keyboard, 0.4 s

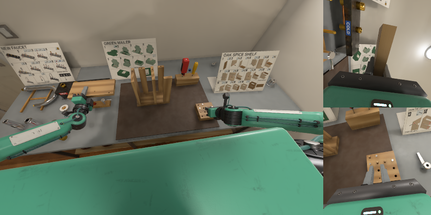R 306 597 361, -9 75 66, 99 1 14, 20. L -447 496 431, -14 1 99, 1 -100 1, 18. Base. Head -9 58. Camera 706, 0 85 53, 100 0 0

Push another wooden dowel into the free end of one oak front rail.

R> a3 f19 w28 L> x18
